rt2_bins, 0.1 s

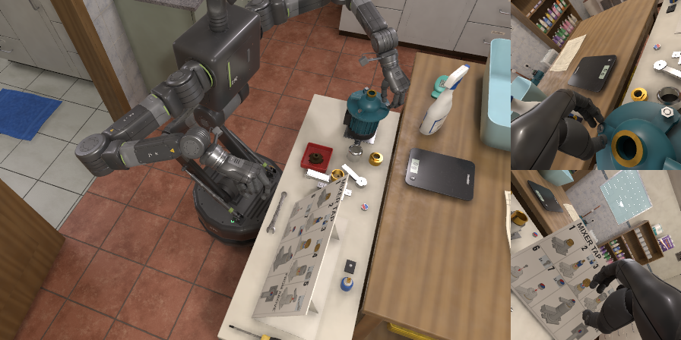R 385 -392 1072, 43 -20 -88, 86 41 32, 35, tips 15 22 125, 24 72 126, 6 72 125, -10 40 66, -21 39 60. L 560 230 975, 0 0 -100, -90 44 0, 18, tips 15 -30 124, 24 -63 125, 6 -63 125, -10 -42 60, -22 -41 54. Base. Camera 708 -831 1976, -33 46 -82, 85 53 -4

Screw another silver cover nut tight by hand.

0 128 128 128 128 128 128 160 128 128 128 128 128 128 128 128 128 128 128 128 128 128 128 128 128 128 128 129 161 201 128 128 128 128 129 128 128 128 128 128 128 129 128 128 128 128 128 128
